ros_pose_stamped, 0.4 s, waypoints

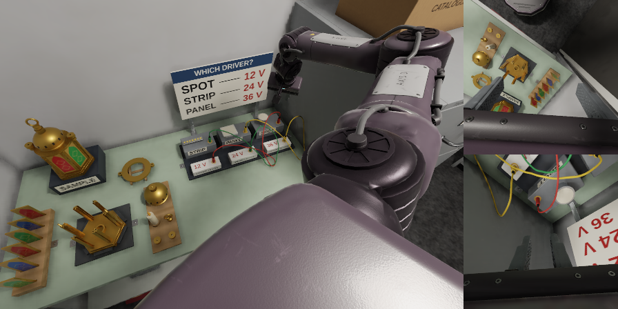R 398 -725 261, 16 -42 -89, 94 35 0, 28. L 471 181 536, 0 0 -100, 0 100 0, 110. Base. Head -50 53. Camera 103 -60 816, 38 -46 -80, -77 -64 0
right_pose: {position: {x: 0.3980, y: -0.7246, z: 0.2614}, orientation: {x: 0.555, y: 0.799, z: -0.132, w: 0.190}}
right_gripper: {position: 0.0278}
left_pose: {position: {x: 0.4712, y: 0.1807, z: 0.5364}, orientation: {x: 0.000, y: -1.000, z: -0.001, w: 0.001}}
left_gripper: {position: 0.1100}
base: {forward: 0.0000, left: 0.0000, turn_left: 0.000}
head: {pan: -0.875, tilt: 0.927}

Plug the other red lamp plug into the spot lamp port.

right_pose: {position: {x: 0.3938, y: -0.6911, z: 0.2670}, orientation: {x: 0.563, y: 0.809, z: -0.099, w: 0.140}}
left_pose: {position: {x: 0.4706, y: 0.1813, z: 0.5365}, orientation: {x: 0.000, y: -1.000, z: 0.000, w: 0.000}}
